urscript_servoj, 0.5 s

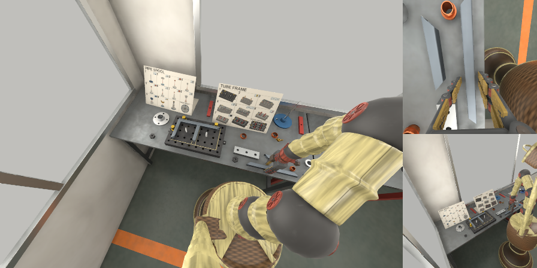R joints 39 1 47 115 1 17 -118, 309 -220 28, -1 1 -100, -98 19 1, 45. Torso joints 237. Base. Camera 41 193 891, 49 4 -87, 7 -100 0
servoj([0.6738, 0.0112, 0.8245, 2.0147, 0.0114, 0.2997, -2.0604])
rq_move(169)
set_torso([0.237])
set_base([0.000, 0.000, 0.0000])

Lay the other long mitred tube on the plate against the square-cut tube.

servoj([0.6703, 0.0126, 0.8294, 2.0151, -0.0118, 0.2873, -2.0345])
rq_move(231)
set_base([0.000, 0.000, 0.0001])
